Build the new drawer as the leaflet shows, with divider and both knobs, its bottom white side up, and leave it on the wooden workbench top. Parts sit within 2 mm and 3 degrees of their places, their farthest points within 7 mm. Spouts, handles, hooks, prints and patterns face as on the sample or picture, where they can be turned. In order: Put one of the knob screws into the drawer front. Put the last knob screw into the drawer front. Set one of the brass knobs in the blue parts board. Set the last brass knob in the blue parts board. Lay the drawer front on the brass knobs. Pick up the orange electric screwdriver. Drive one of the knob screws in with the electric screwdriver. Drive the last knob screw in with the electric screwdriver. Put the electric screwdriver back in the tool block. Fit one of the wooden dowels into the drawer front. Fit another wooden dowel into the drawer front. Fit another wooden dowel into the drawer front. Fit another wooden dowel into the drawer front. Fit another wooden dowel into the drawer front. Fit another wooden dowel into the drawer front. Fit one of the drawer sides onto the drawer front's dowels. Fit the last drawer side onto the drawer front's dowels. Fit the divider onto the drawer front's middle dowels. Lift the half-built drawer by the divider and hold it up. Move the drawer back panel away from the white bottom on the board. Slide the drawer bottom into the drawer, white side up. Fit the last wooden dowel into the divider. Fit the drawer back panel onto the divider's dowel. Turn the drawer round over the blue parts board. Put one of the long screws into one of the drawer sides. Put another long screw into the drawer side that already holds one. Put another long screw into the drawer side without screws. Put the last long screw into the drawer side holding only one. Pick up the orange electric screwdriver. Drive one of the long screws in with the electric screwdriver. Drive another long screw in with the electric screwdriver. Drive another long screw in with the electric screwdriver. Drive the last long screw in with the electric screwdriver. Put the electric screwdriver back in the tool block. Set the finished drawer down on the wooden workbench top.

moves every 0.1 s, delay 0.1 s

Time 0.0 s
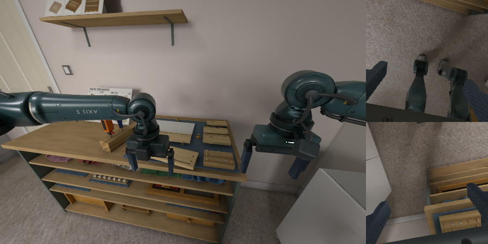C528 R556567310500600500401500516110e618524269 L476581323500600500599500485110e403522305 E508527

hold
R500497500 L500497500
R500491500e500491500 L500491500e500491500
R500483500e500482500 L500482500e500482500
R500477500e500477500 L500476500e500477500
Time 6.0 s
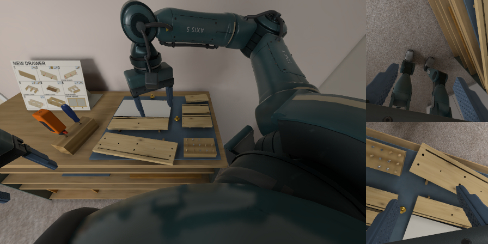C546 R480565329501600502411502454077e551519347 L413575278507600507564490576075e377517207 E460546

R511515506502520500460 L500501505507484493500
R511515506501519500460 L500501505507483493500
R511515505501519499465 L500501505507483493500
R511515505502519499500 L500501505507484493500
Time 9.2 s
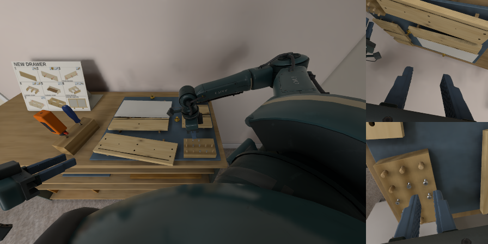C546 R514617344518598499501500600019e576540341 L418585297541545579409521534041e376541182 E460546

L505509508500491483500
L505509508500492483500
L505509509499492483500
L506510509499492483500
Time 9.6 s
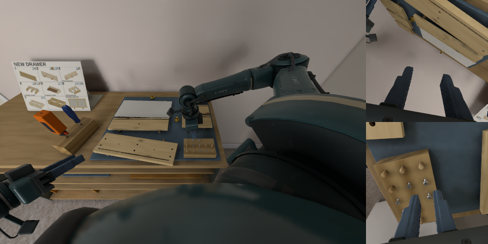C546 R514617344518598499501500600019e576540341 L420589300540535584413545523041e376546185 E460546

L506511509499492483500
L506512509499492483500
L506513510499492483500
L506513510499492483500
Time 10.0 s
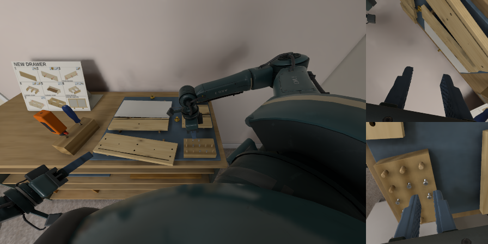C546 R514617344518598499501500600019e576540341 L423594304538527589426566512041e377554188 E460546

L507513509499492483500e506527506
Re500499500 L506513509499493483500e507527506
L506513510499493483500e509527505
L506512510499492483500e512527505
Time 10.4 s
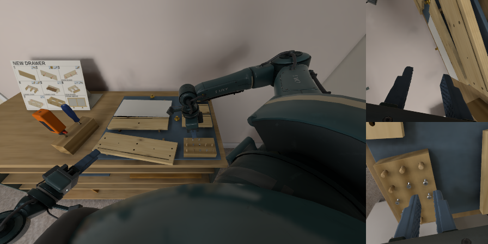C546 R514615344518598500501500600019e576538341 L426598308534519592444583503041e380565190 E460546

L507514510499492482500e513528504
L506514510499493483500e514527504
L506514510498493483500e515527504
L506513509498492483500e516526504
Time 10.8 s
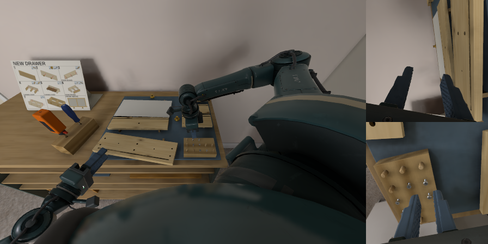C546 R514615344518598499501500600019e576538341 L429604313527513595468595496041e385577192 E460546

L506513509499492483500e517524504
L505513508499493484500
L504510506499495488500
L503507504500496492500
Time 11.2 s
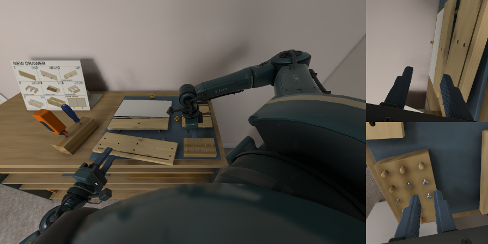C546 R514615344518598499501500600019e576538341 L431610317520510598493599492041e393588194 E460546

L501503503500498496500
hold
hold
hold
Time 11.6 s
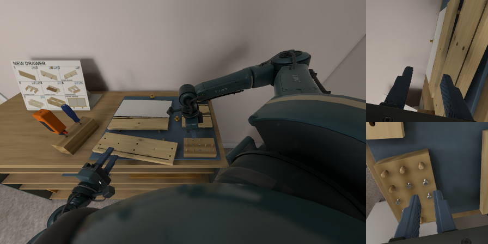C546 R514615344518598499501500600019e576538341 L432611318518509598498600491041e396591195 E460546

R500507500
R500515500501500501500
R500518500
R499517500
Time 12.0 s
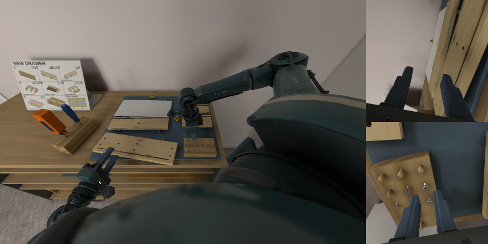C546 R514620344517599500501500600019e575539342 L432611318518509598498600491041e395591195 E460546

R499515500
R500512500
R500507500
hold
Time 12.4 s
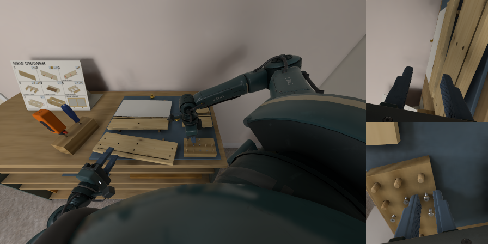C546 R514626344517599500501500600019e573541342 L432611318518509598498600491041e395591195 E460546

hold
R500500500500500500481
hold
hold
hold
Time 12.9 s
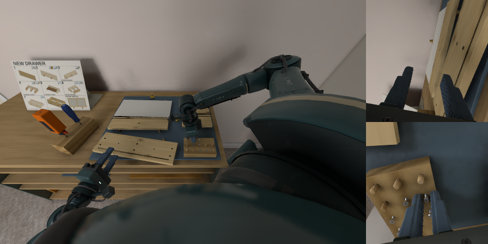C546 R514626344517599500501499600008e573541342 L432611318518509598498600491041e395591195 E460546

hold
hold
hold
hold
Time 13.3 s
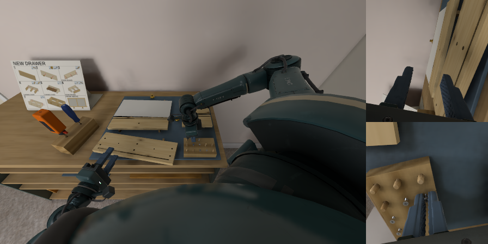C546 R514626344517599500501499600006e573541342 L432611318518509598498600491041e395591195 E460546

hold
R501491500
R499482500
R493477500500502500500
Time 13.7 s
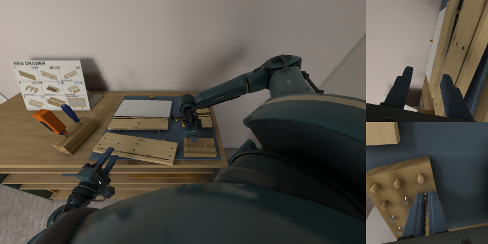C546 R514624344517599500501500600006e574541342 L432611318518509598498600491041e396591194 E460546

R485478499500504499500
R469486498500508499500
R455495497500511500500e457498516
R449499497500513500500e449498515
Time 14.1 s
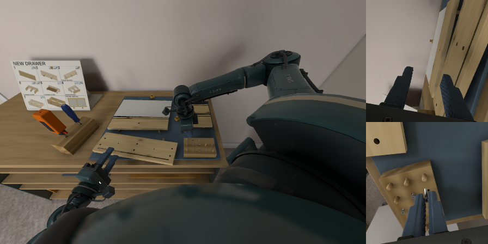C546 R506616344517598499508499600006e568539345 L432611318518509598498600491041e395591195 E460546

R447499497500513500500
R447498497500513501500
R447499496500513501500
R447499497500513501500
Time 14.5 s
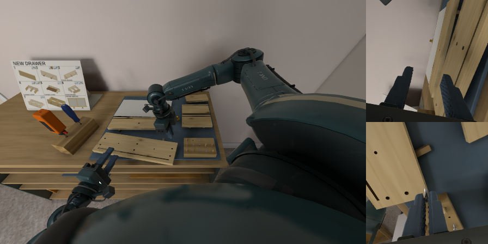C546 R484615342517598496527499596006e546539350 L432611318518509598498600491041e395591195 E460546

R447499497500513500500
R447498497500513500500
R447498497500513501500
R448499497500513501500
